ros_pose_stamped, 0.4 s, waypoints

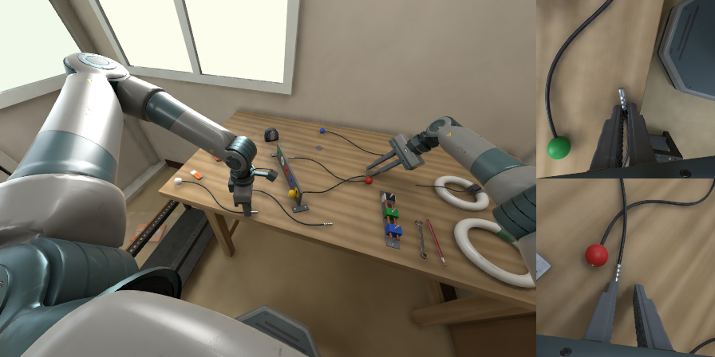R 814 -151 23, 1 49 -87, 74 58 34, 22. L 425 242 13, -1 0 -100, -92 -40 0, 8. Camera 130 33 556, 63 28 -72, 40 -92 0
right_pose: {position: {x: 0.8143, y: -0.1507, z: 0.0228}, orientation: {x: -0.392, y: -0.885, z: -0.234, w: 0.096}}
right_gripper: {position: 0.0217}
left_pose: {position: {x: 0.4250, y: 0.2424, z: 0.0129}, orientation: {x: 0.838, y: -0.546, z: -0.003, w: 0.001}}
left_gripper: {position: 0.0077}

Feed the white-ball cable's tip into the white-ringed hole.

right_pose: {position: {x: 0.8142, y: -0.1531, z: 0.0365}, orientation: {x: -0.392, y: -0.885, z: -0.234, w: 0.094}}
left_pose: {position: {x: 0.4260, y: 0.2407, z: 0.0270}, orientation: {x: 0.838, y: -0.546, z: -0.002, w: -0.001}}
left_gripper: {position: 0.0000}
